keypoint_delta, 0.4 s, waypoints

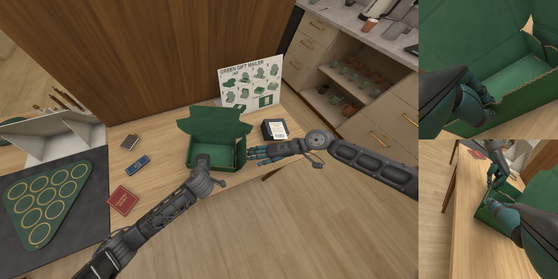R 276 612 238, 1 100 -1, -99 1 15, 29, tips 55 104 74, 27 144 97, 4 152 103, -18 145 97. L -17 663 233, 0 99 12, 1 12 -99, 0, tips 14 -37 124, 24 -48 125, 5 -50 125, -10 -43 55. Base. Head 0 60. Camera 1505, 0 87 50, 100 0 0

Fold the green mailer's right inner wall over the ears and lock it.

R464490501511497497503500499t500500500i501499500m501503498r501500500 L499510498500500493500500502t506469486i495515493m500514492r500500500 B500500500 E500500
